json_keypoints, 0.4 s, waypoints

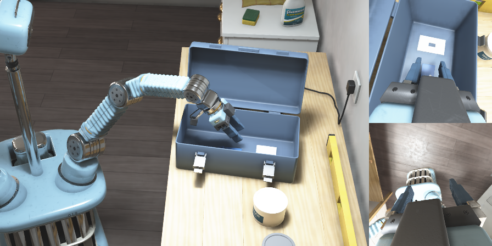R 425 -202 70, 0 0 -100, 0 -100 0, 94. L 458 660 105, 33 57 -75, 86 -51 0, 47. Camera 1745 -34 1440, -70 27 -67, 36 93 1
{"right": {"points": [424.9, -202.2, 189.8, 424.7, -145.3, 69.7, 424.7, -259.3, 69.8]}, "left": {"points": [418.0, 591.7, 194.9, 486.9, 642.8, 104.6, 429.5, 676.6, 104.5]}}

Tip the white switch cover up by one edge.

{"right": {"points": [424.7, -201.9, 190.0, 424.5, -144.9, 70.0, 424.5, -258.9, 70.1]}, "left": {"points": [458.3, 642.7, 138.6, 525.1, 698.9, 51.5, 477.0, 727.9, 51.5]}}
